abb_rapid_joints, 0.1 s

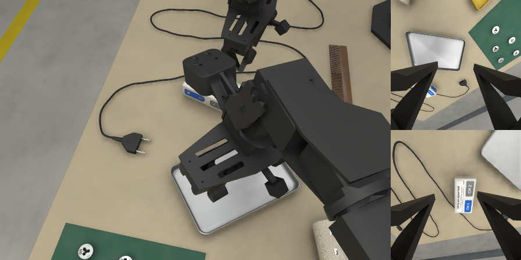R joints 42 25 73 -1 83 51, 416 -153 133, 1 -2 -100, 15 99 -1, 66. L joints 51 21 70 -6 84 10, 381 108 183, 15 -1 -99, 66 75 9, 56. Camera 364 293 611, 16 -48 -86, -95 -30 -2
T_ROB_R: MoveAbsJ [42.3,24.7,72.7,-1.3,82.6,50.8], vmax, fine, tool0;
T_ROB_R: g_MoveTo 66.0;
T_ROB_L: MoveAbsJ [51.1,21.0,69.5,-6.5,83.8,9.9], vmax, fine, tool0;
T_ROB_L: g_MoveTo 56.0;

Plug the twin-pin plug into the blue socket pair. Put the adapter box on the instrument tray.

T_ROB_R: MoveAbsJ [42.2,30.1,70.1,-0.9,79.9,53.0], vmax, fine, tool0;
T_ROB_L: MoveAbsJ [50.5,25.3,66.2,-9.7,80.9,-9.6], vmax, fine, tool0;
T_ROB_L: g_MoveTo 56.3;
